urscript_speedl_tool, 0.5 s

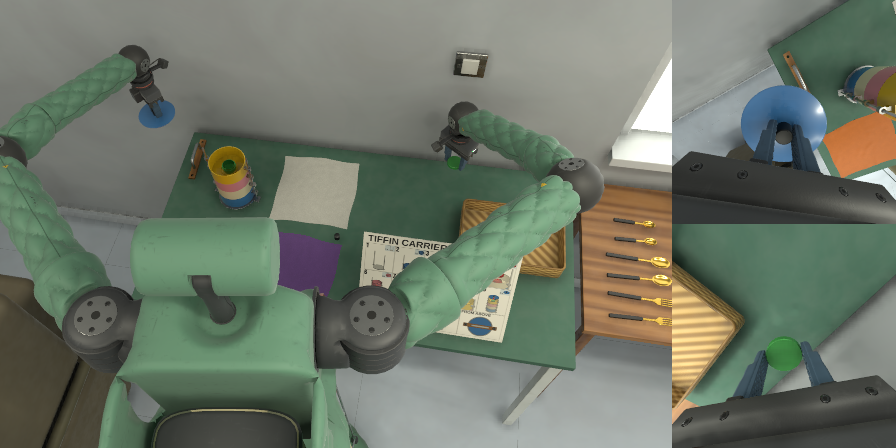R 300 1525 1123, 0 100 1, -69 0 72, 46. L -626 1405 1261, 0 100 0, 63 0 -78, 21. Base. Camera 1672, -4 86 51, 100 5 0

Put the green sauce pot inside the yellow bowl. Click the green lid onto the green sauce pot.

speedl(in_tool([0.152, 0.151, -0.078, 0.00, 0.01, 0.14]), a=5) # right
rq_move(160) # right
speedl(in_tool([-0.001, 0.001, -0.001, 0.00, 0.00, 0.00]), a=5) # left
rq_move(225) # left
set_base([0.000, 0.000, 0.000])
